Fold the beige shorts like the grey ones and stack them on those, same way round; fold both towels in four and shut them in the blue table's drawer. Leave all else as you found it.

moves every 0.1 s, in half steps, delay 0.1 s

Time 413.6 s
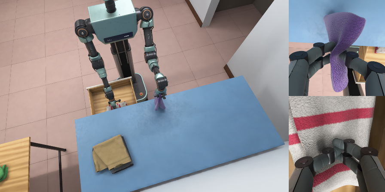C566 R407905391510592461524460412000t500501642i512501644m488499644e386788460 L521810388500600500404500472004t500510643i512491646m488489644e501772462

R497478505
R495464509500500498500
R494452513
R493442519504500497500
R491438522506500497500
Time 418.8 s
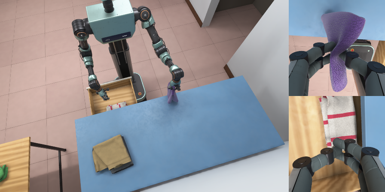C566 R391858406529594483520476405000t500499640i512502644m488501645e350787491 L547810407500600500404500473004t500510643i512491646m488489644e519773479

Rt500494503i500503502m500504502 B477459500
Rt500495502i500503501 L498498500 B473453500
B470448500
B467445500
B466442500
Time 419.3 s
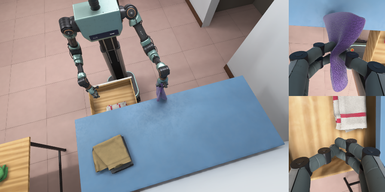C566 R364858413529594483520476405000t500494642i512505646m488505647e323788498 L519810414500600500404500473004t500510643i512491646m488489644e492773486

Rt500504498i500496498m500496498 B464439500
Rt500515492i500487494m500487493 B463436500
Rt500523486i500481490m500480489 B462435500
Rt500515491i500487493m500487493 B462436500
Rt500506497i500493497m500493497 B462436500
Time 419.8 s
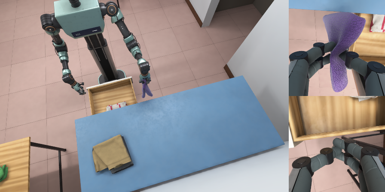C566 R330858421529594482520476405000t500500640i512501644m488501645e294788505 L486809422500600500404500473004t500510643i512491646m488489644e463773493

Rt500499500i500499500m500499500 B463437500
Rt500494503i500504502m500504502 B464439500
Rt500495502 B466442500
B469446500
B471449500
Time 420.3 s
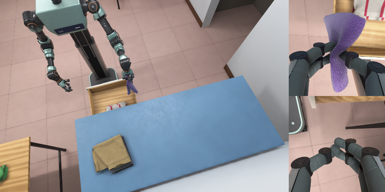C566 R295858431529594482520476405000t500496642i512504646m488504646e258788515 L450809431500600500404500473004t500510643i512491646m488489644e427773502

B474455500
B476460500
Rt500510496i500492496m500491496 B479465500
Rt500520489i500484491m500483491 B484473500
Rt500522487i500481490m500481489 B488480500
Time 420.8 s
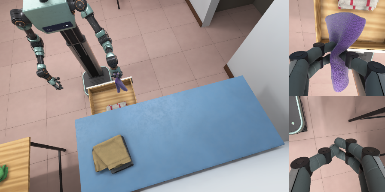C566 R271858437529594482520476405000t500497642i512503645m488503646e233788521 L426809437500600500404500473004t500510643i512491646m488489644e401773509

Rt500514492i500488494m500487493 B492487500
Rt500506497i500493497m500493497 B497494500
Rt500500499i500499499m500498499
Rt500494502i500503501m500503501
Ri500503501
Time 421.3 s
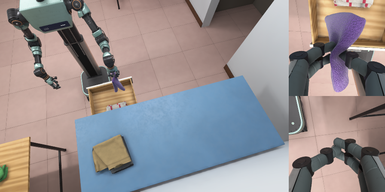C566 R266858437529594483520476405000t500497641i512504645m488503646e226788523 L421810438500600500404500473004t500510643i512491646m488489644e394773510

R499498504m500502501
hold
hold
hold
Rt500501500i500498500m500498499
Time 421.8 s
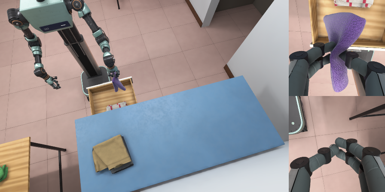C566 R266858438529594482520476405000t500494642i512505646m488504647e226788523 L421809439500600500404500473004t500510643i512491646m488489644e394773510

Rt500512494i500490495m500490495
Rt500520487i500482490m500483490
Rt500519488m500483491
Rt500511494i500489495m500489495
Rt500504498i500495498m500495498
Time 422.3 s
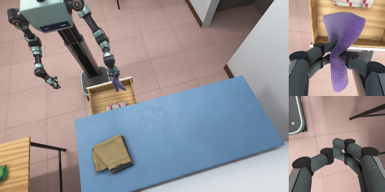C566 R266858438529594482520476405000t500500640i512501644m488501645e226788523 L421809439500600500404500473004t500510643i512491646m488489644e394773510

Rt500498501i500500501m500500501
Rt500494502i500503501m500504501
Ri500503501m500503501
hold
hold
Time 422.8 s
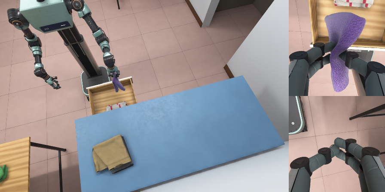C566 R266858438529594483520476405000t500495642i512504646m488504646e226788523 L421810439500600500404500473004t500510643i512491646m488489644e394773510

Rt500501500i500499500m500499500
Rt500512494i500490495m500490495
Rt500521488i500483490m500482490
Rt500520488i500483491m500482490
Rt500512493i500489494m500489494
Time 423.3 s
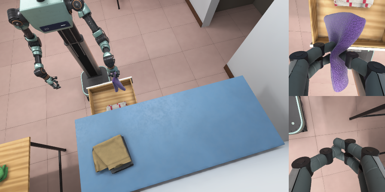C566 R266858438529594482520476405000t500500640i512502644m488501645e226788523 L421809439500600500404500473004t500510643i512491646m488489644e394773510

Rt500505498i500495498m500494498
Rt500499501i500500501m500499500
Rt500494503i500503502m500503502
Rt500495502i500503501
hold
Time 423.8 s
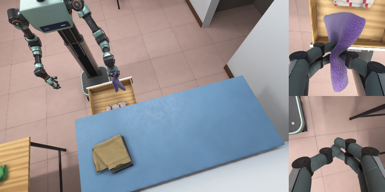C566 R266858438529594482520476405000t500497642i512504646m488503647e226788523 L421809439500600500404500473004t500510643i512491646m488489644e394773510

hold
Rm500501500
Ri500499500
Rt500506497i500493497m500495497
R498500502t500516491i500485493m500486493 L498500502
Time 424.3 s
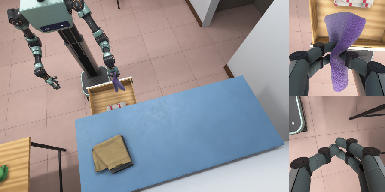C566 R266858438529594482520476405000t500495642i512505646m488504647e226788523 L421809439500600500404500473004t500510643i512491646m488489644e394773510

R498508502t500521486i500481489m500482489e502510498 L498506502e500508498
R498520502t500514491i500488493m500488493e502524498 L498520502e500522498
R500534502t500506497i500494497m500494497e502538498 L498534502e500536498
R500546500t500499500i500499500m500500501e504544497 L500546502e500542498
R500554500t500494503i500504502m500504502e504546497 L500552502e498546500
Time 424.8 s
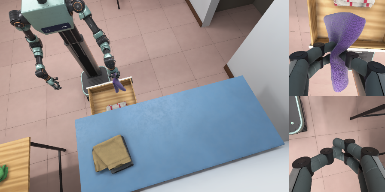C566 R266865438529594483520476405000t500499640i512502645m488502646e226794523 L421817439500600500404500473004t500510643i512491646m488489644e394779511

R500548502e502544498 L498548502e498544500
R500542502t500496502e502542498 L498542502e500542498
R498538502e500542498 L498538502e500540498
R498540502e500542498 L500538502e500542498
R498542500t500503499i500497499m500497499e502544498 L500540502e500542498
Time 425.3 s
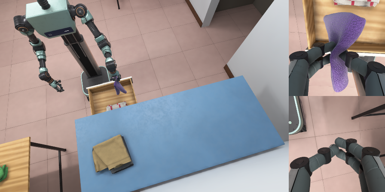C566 R266877438529594483520476405000t500494642i512505646m488505647e226805523 L421829439500600500404500473004t500510643i512491646m488489644e394791511

R500542500t500514493i500489494m500488494e502544498 L500540502e500542498
R500540500t500522486i500481489m500481489e502544498 L498538502e500542498
R500538502t500516490i500486492m500486492e500544500 L498538502e500542498
R498540502t500507496i500493497m500493497e500544500 L498540502e500542498
R498536502t500500499i500498500m500498500e498542500 L498534502e502540498
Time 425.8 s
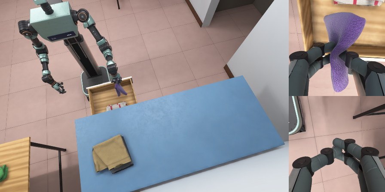C566 R266888438529594482520476405000t500500640i512502644m488501645e226817523 L421840439500600500404500473004t500510643i512491646m488489644e394802511

R498526502t500494503i500503502m500503502e498538500 L498524502e501536496
Ri500503501m500503501
Rt500496502
hold
hold
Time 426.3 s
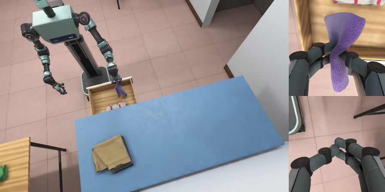C566 R266891438529594482520476405000t500495642i512505646m488504647e226821523 L421843439500600500404500473004t500510643i512491646m488489644e394806510

hold
Rt500508496i500492497m500493497
Rt500518490i500485492m500484492
Rt500522486i500481489m500481489
Rt500514491i500488493m500487493
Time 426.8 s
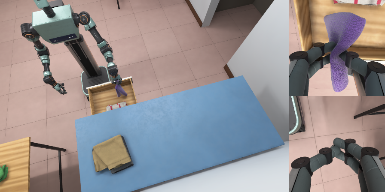C566 R266891438529594482520476405000t500499641i512502645m488501645e226821523 L421843439500600500404500473004t500510643i512491646m488489644e394806510

Rt500506497i500494497m500494497
Rt500499500i500499500m500499500
Rt500494503i500504502m500504502
hold
Rt500496502 L498500502
L496506503
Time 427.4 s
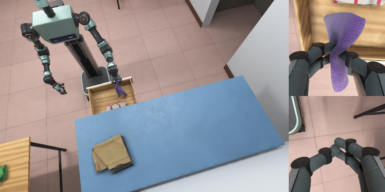C566 R266891438529594482520476405000t500496642i512505646m488504647e226821523 L421843439500600500404500473004t500510643i512491646m488489644e394806510

L494516503
L490524501
Rt500509495i500492496m500492496 L486530500500502500500
Rt500519488i500484491m500484491 L482532499
Rt500522486i500481490m500481489 L476532499498500502500
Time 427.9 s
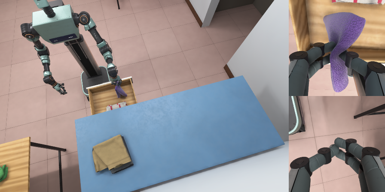C566 R266891438529594482520476405000t500496641i512503645m488503646e226821523 L419849439500600500404500474004t500510643i512491646m488489644e392808511

Rt500514492i500488494m500488494 L473528496498500502500
Rt500506497i500494497m500494497 L469526494499500504500
Rt500499500i500499500m500499500 L467524493499500504500
Rt500494503i500504502m500504502 L463524493499500504500
L462524491499500504500
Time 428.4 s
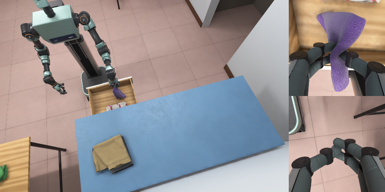C566 R266891438529594482520476405000t500498640i512502645m488502645e226821523 L411857437497600499404497474004t500511643i512491646m488489644e387810511

L465524493499500504500t500477487
L467526493499500504500
Rt500497501 L467526495499500504500
L467526495
Rt500504498i500496498m500496498 L469526494499500504500
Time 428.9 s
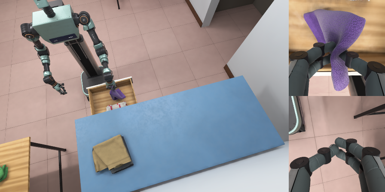C566 R266891438529594482520476405000t500494642i512505646m488505647e226821523 L402865434494600498404493474004t500511643i512491646m488489644e380812510

Rt500515492i500488494m500488494 L469528492
Rt500523486i500481489m500481489 L471528494499500504500
Rt500515491i500487493m500487493 L473526496
Rt500506497i500494497m500493497 L475524496498500502500
Rt500499500i500499500m500499500 L479520497498500502500
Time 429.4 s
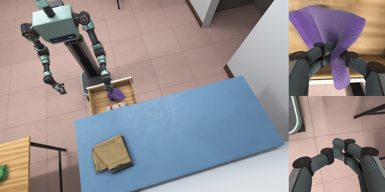C566 R266891438529594482520476405000t500500640i512501644m488501645e226821523 L395871432491600498404491474004t500511643i512491645m488489644e376813510

Rt500494503i500504502m500503502 L484514498
hold
Rt500496502m500502501 L498500500
hold
Rt500497501
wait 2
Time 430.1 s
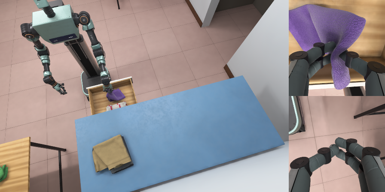C566 R266891438529594482520476405000t500494642i512505646m488504647e226821523 L392874431490599497404490474004t500511643i512491645m488489644e374813509

Rt500509495i500491496m500492496
Rt500519489i500484491m500484491
Rt500522486i500481489m500481489 L496498501
Rt500514492i500488494m500488493 L490498499500500502500
Rt500506497i500494497m500494497 L479500497499500504500
Rt500501500i500499500m500499500 L471500496499500504500
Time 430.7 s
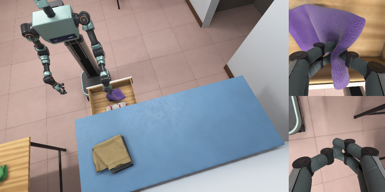C566 R266891438529594482520476405000t500500640i512501644m488501645e226821523 L391874431489599497404489474004t500511643i512491645m488489644e374813509

Rt500494503i500503502m500503502 L465500495499500504500
Ri500503501m500503501 L461500494499500504500m500514494
Ri500502501m500502501 L460500492499498506500
L458500492499498506500
L460500492499500506500
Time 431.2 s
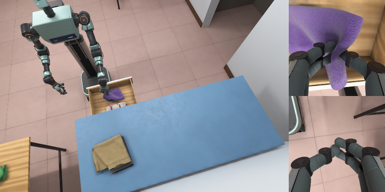C566 R266891438529594482520476405000t500496642i512505646m488504647e226821523 L381875428485599496405484474004t500511644i512491645m488489644e368813508

L463500495
L469500494499500504500
Rt500508495i500492496m500493496 L473500498499500504500
Rt500518489i500484491m500485491 L484500498m500514494
Rt500519488i500483491m500483491
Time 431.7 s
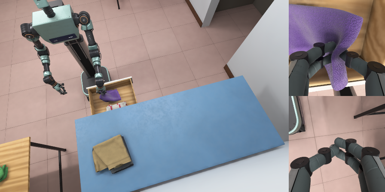C566 R266891438529594482520476405000t500498641i512502645m488502645e226821523 L373875427482598495405481474004t500511644i512491645m488489644e364813507

Rt500511494i500490495m500490495
Rt500504498i500496498m500496498
Rt500498501i500501501m500501501
Rt500494502i500504501m500504502
Ri500503501
Rm500502501
L496502501
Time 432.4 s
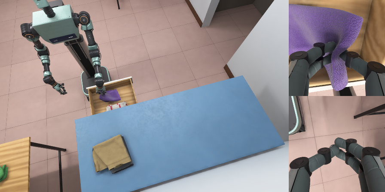C566 R266891438529594482520476405000t500495641i512505646m488504647e226821523 L373875427482598495405481474004t500511644i512491645m488489644e364813507

Rt500508497i500493497m500493497 L490510499
Rt500518491i500485493m500485492 L483518496498500502500
Rt500523487i500481490m500481489 L479524495
Rt500515491i500487493m500486492 L477528495499500504500
Rt500507496i500493496m500492496 L475530494
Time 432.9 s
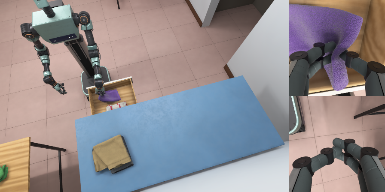C566 R266891438529594482520476405000t500500640i512501645m488501645e226821523 L369880426481598495405480474004t500511644i512491645m488489644e363813506

Rt500501499i500498499m500497499 L477534493498500502500
Rt500495502i500503501m500502501 L479534495498500502500
Rt500494502i500503501m500503501 L481536497
Rt500495502i500503501m500502501 L483536496498500502500
Ri500502501 L483538496
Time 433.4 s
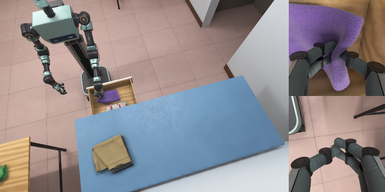C566 R266891438529594482520476405000t500497641i512504646m488503646e226821523 L364889424479598494406478475004t500511644i512491645m488489644e362811503

L486538498498500502500
L487536496
Rt500508497i500493497m500494497 L490534497
Rt500518490i500485492m500485492 L492528497500498502500
Rt500522486i500481489m500481489 L494520501
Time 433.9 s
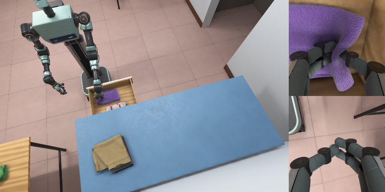C566 R266891438529594482520476405000t500498641i512503645m488502646e226821523 L360900422477597494406476475004t500511644i512491645m488489644e363806496

Rt500515491i500487493m500486493 L498510500
Rt500507496i500493496m500493496 L500504502498500500500
Rt500501499i500498499m500498499 L500498502
Rt500495502i500503501m500503501
Rt500494503i500503502m500503502
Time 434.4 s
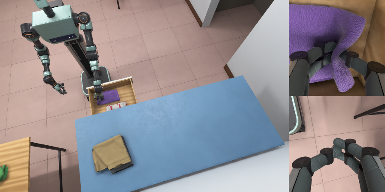C566 R266891438529594482520476405000t500498640i512503645m488502646e226821523 L360901422477597493406476474004t500511644i512491645m488490644e363805494

Rt500495502
Lt500485492i500512494m500507497
Lt500504499i500494500m500492501
Rt500502499i500497499m500498499 Lt500519501i500479501m500480502
Rt500513494i500489494m500489494 Lt500522502i500477502m500479503
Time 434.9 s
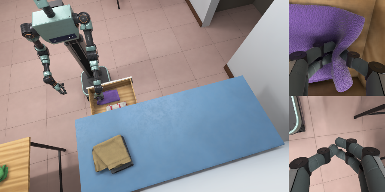C566 R266891438529594483520476405000t500494642i512505647m488504647e226821523 L360902422477597493406476474010t500514643i512488645m488486644e363805494

Rt500522487i500482489m500481489 Lt500519502i500480501m500484502
Rt500520488i500484490m500483490 Lt500508501i500486500m500490501
Rt500511494i500490495m500490495 Lt500502500i500490500m500493500
Rt500504498i500495498m500495498 Lt500499500i500493500
Rt500498501i500500501m500500501
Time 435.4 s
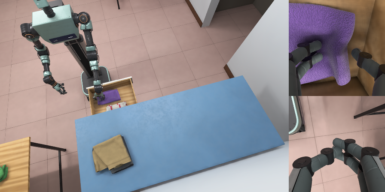C566 R266891438529594482520476405000t500500640i512502644m488501645e226821523 L360901422477597493406476474051t500534646i512466646m488467646e363805494

Rt500494503i500503502m500503502 L501498504
Rt500495502i500503501 Li500498501
L501498504m500499501
L503496504i500499501
L501494504i500500501m500500501
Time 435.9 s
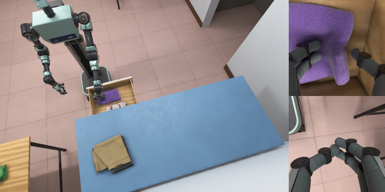C566 R266891438529594483520476405000t500495642i512505646m488503647e226821523 L360901422477597493406476474051t500533646i512465647m488466647e363805495

Rm500501500 L500492502
Rt500502499i500497499m500498498 L500490502i500501500
Rt500512493i500489494m500490494 L500488502m500501500
Rt500521487i500481490m500482490 L500488502i500502500
Rt500516490i500486492m500486492 L500484502i500502500m500502500
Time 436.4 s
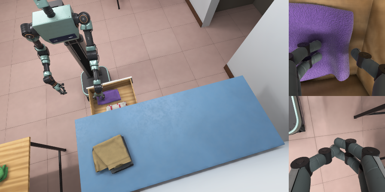C566 R266891438529594483520476405000t500497641i512503645m488502645e226821523 L360899422477597493406476474050t500533646i512466647m488466647e363807496

Rt500508496i500492497m500492497 L500480502
Rt500501499i500498499m500498499 L500474502
Rt500495502i500503501m500503501 L500472502
Rt500495502i500503501m500503501 L500478502
Rm500503501
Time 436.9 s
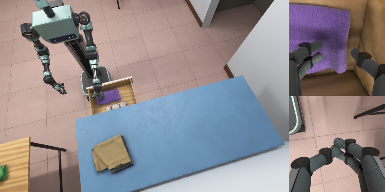C566 R266891438529594483520476405000t500497641i512503645m488503646e226821523 L360894422477597493406476474049t500533646i512467647m488468647e361809500

Rm500502501
Ri500501501
hold
Rt500502499i500497499m500497499 L503484504498500498500
Rt500513494i500489494m500489494 L507464507495500497500
Rt500521488i500482490m500482490 L514446514493500493500
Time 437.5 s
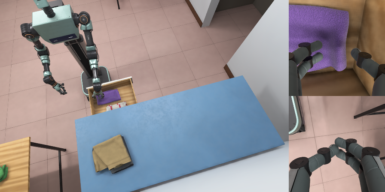C566 R266891438529594483520476405000t500495642i512504646m488504647e226821523 L360892422477597492406476474049t500533646i512467647m488468647e361810501

Rt500517490i500486492m500486492 L521434521491500491500
Rt500508495i500492496m500492496 L526430529486500488500
Rt500501499i500497499m500497499 L531428536480500487500
Rt500495502i500502501m500502501 L539432547476498485500
Rt500495503i500503502m500503502 L546436556473498484500
